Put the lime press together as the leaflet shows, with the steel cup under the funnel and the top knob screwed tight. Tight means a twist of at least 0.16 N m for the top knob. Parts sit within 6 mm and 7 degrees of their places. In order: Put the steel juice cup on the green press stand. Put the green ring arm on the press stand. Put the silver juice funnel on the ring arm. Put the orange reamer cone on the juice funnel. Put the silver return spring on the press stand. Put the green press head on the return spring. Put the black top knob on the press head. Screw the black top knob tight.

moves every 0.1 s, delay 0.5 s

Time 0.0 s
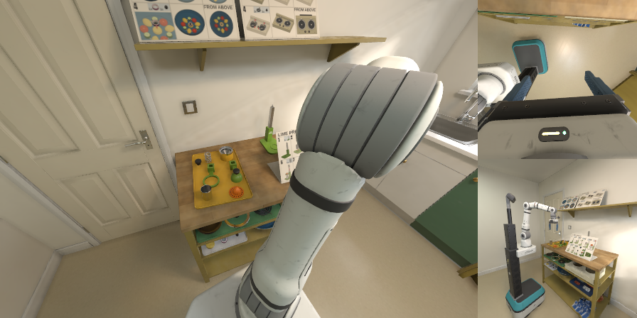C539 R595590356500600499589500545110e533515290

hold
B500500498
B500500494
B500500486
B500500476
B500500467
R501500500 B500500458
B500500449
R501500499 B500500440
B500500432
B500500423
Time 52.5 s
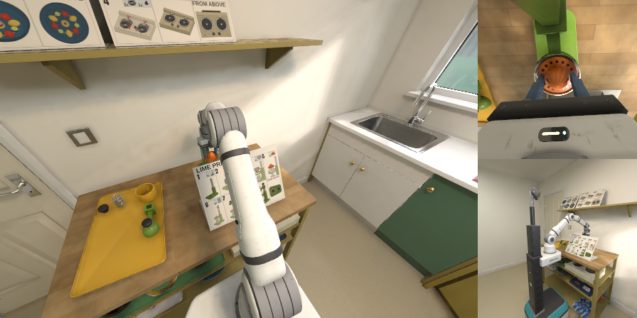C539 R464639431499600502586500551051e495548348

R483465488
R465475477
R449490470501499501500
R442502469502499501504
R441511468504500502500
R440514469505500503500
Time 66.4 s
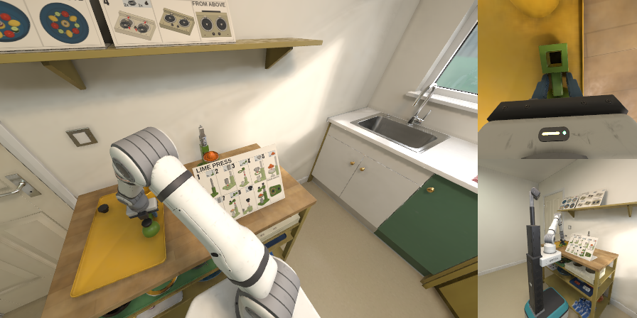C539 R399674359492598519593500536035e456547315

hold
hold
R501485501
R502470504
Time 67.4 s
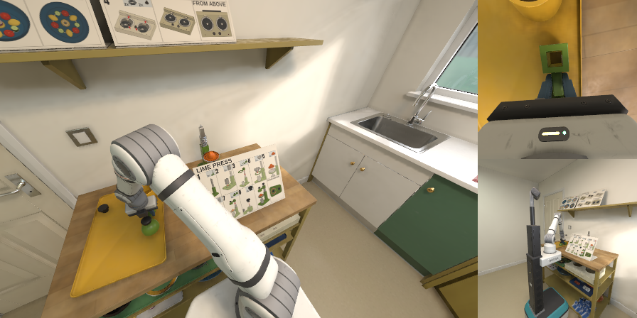C539 R399669359492598519593500536020e459544314

R526459547501497499500
R525459547501497500500
R526458546500498500500
R526458546500498500500
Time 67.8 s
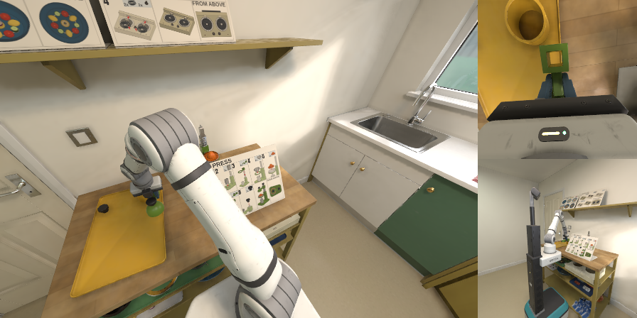C539 R406650373491598519592501540020e470536316

R525459547501497500500
R525459547501497500500
R525459546500497500500
R525459546500497500500
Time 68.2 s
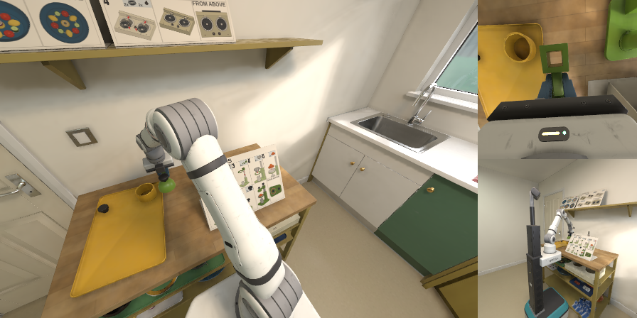C539 R415636389491598519590500543020e479534320

R524461544501497500500
R522463540501498500500
R518470532500498500500
R514479524
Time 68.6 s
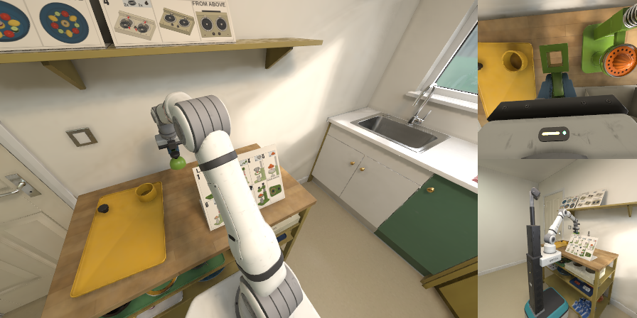C539 R427617411490598518588500547020e485535327

R507489513
R502495504501500500500
R500498499
hold
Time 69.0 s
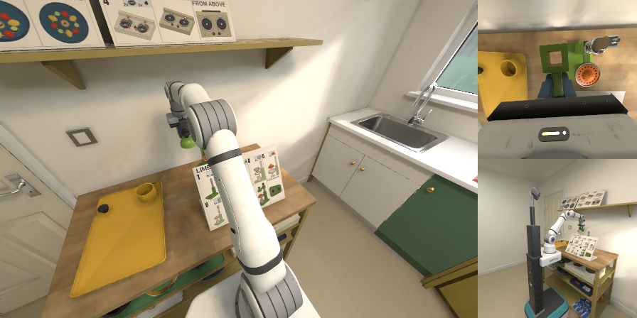C539 R435603426489598518586501550020e488540336

hold
R512499507
R524499514500500499500
R534499519
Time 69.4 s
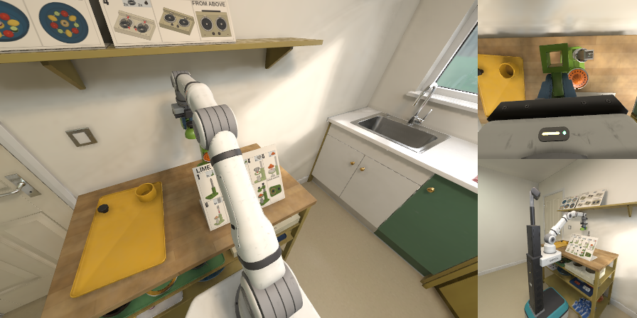C539 R440596435489598517586501551020e488545341

R533499519
R527502515
R519507511
R510513506
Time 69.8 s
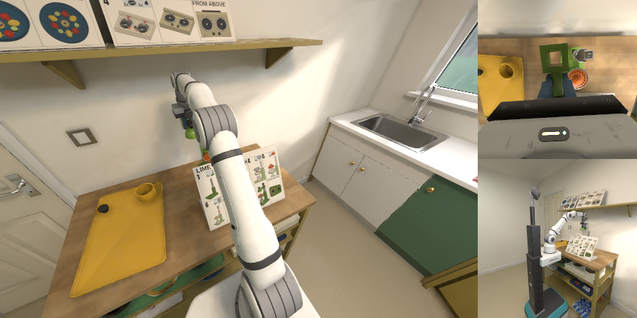C539 R441596436489598518586500551020e489544342

R504518501
R501527499
R500533499
R500533500
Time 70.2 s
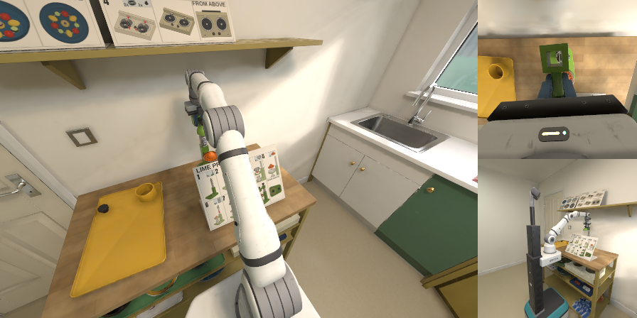C539 R454597443489598518586500551020e493547346

R500526500
R500513499
hold
R500499499500500499500
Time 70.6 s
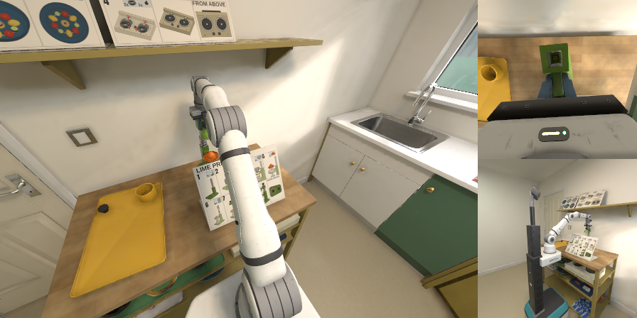C539 R457603445490598518586500551020e495547346

hold
hold
R501500500500500500513
hold
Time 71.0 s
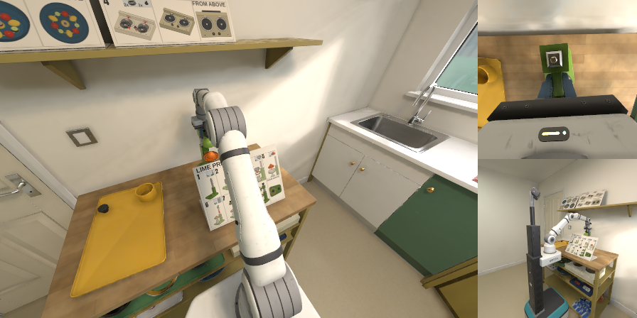C539 R456616445490598518586500551020e494547347

hold
hold
hold
hold
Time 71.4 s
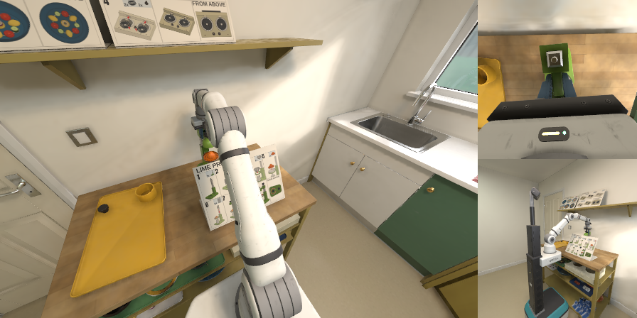C539 R456616444490598518586499551020e494547347

hold
hold
R501485497
R499472492
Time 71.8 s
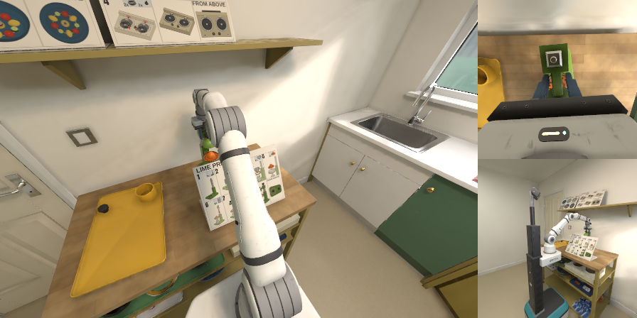C539 R457616445490598518586499551033e494547347

R483469482
R465481472
R450497467501500501500
R446510465502500502522
R446519465503500502500
R447524465504501503500
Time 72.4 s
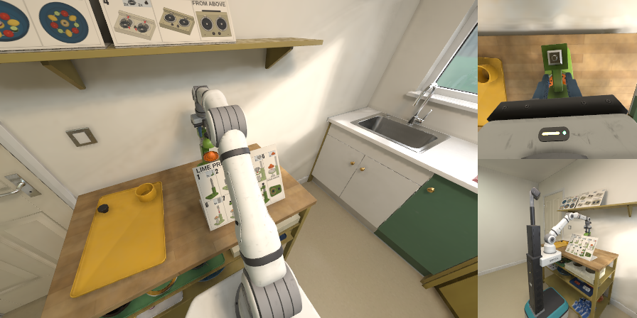C539 R457610443490598518586499551033e495546345

R447526465505501503500
R449526465505500504500
R448526466505500504500
R449527466504500503500
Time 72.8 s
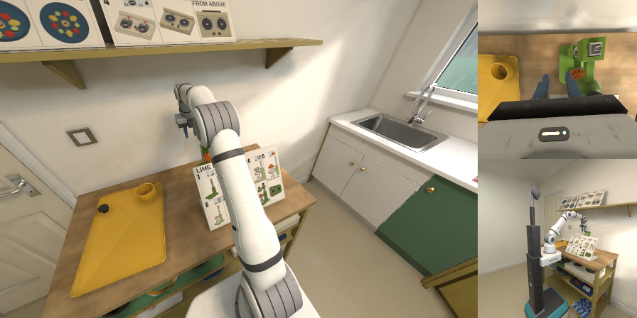C539 R442607433490598519586499551033e489541337

R448527466504501503500
R448527466505501503500
R448526466505500504500
R449526465505500504500
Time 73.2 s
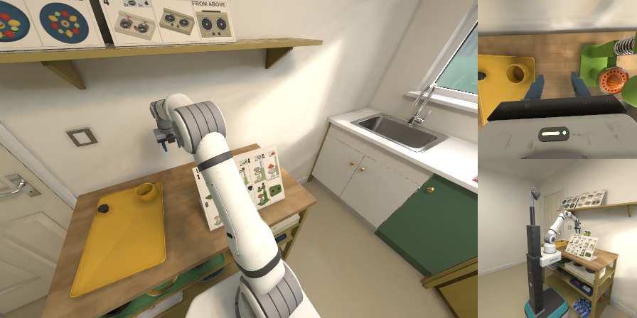C539 R418618417486595526586499551055e480539330

R449526465505500503500
R448526465505501503500
R448526466505501503500
R449526466505500504500
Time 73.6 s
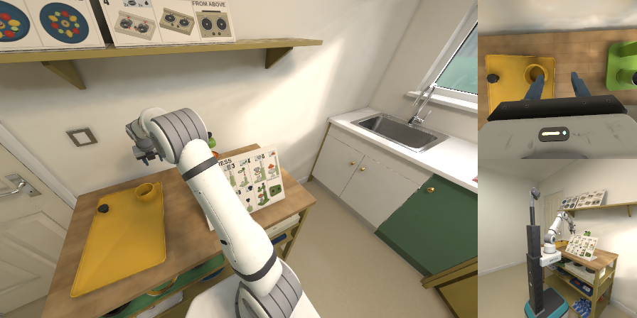C539 R397629404482593533587499550055e470541324

R449526466505500504500
R449526466504500503500
R450525467504500503500
R455523470504500503500
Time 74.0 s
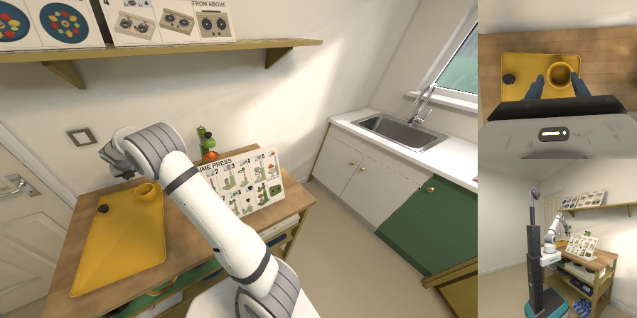C539 R378638392479590539587499549055e458548319

R464518476504500503500
R474513483503500502500
R486507491
hold
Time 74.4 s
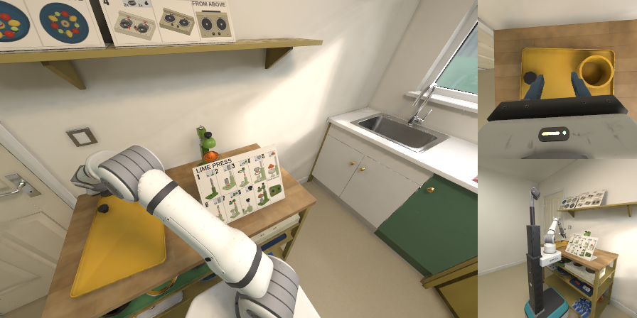C539 R357649378475586545587500548055e445559313

hold
hold
hold
R499507505501490500500
